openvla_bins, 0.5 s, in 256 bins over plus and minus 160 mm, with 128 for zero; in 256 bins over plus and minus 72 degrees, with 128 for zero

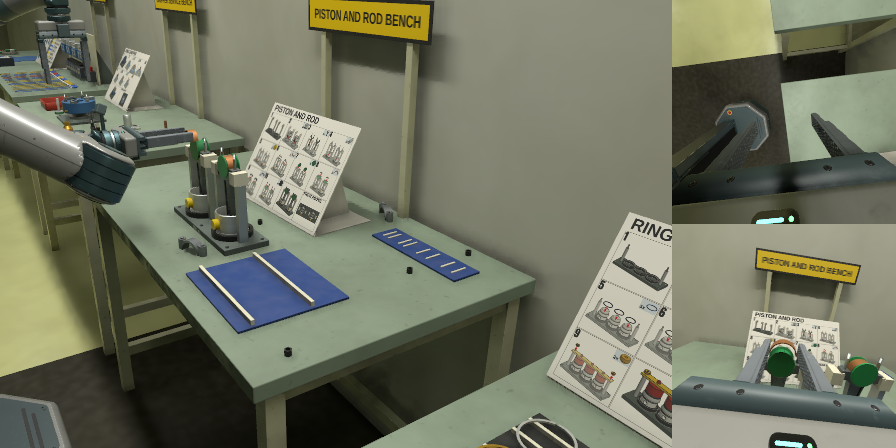R -393 -231 1509, 83 -20 52, 55 33 -77, 50. L -810 -441 1767, -1 93 38, 82 -21 54, 100. Base. Camera 604, 1 -92 -38

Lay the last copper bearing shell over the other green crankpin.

142 129 138 128 128 128 80 128 128 128 128 128 128 199 128 128 128
